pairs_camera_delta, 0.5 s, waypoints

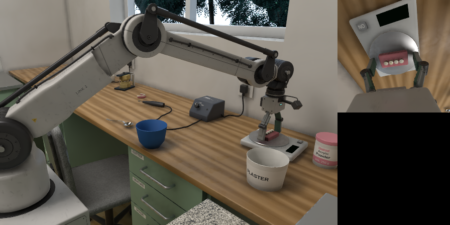R 386 84 1058, 0 94 35, -76 22 -61, 102. Base. Camera 485, 0 -94 -34

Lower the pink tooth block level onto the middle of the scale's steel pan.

position x=-11 y=-59 z=-25 grip=+20
